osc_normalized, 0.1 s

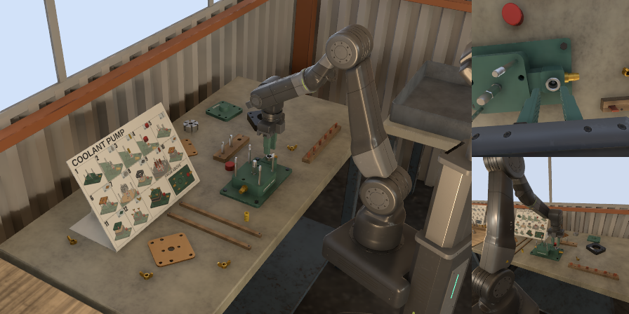R 509 38 98, 0 0 -100, 31 -95 0, 30. Base. Camera -678 1226 1169, 63 -55 -55, -65 -76 1

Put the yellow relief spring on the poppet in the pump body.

[-0.053, 0.084, 0.097, 0.000, 0.000, -0.010, 0.46, 0.000, 0.000, 0.000]
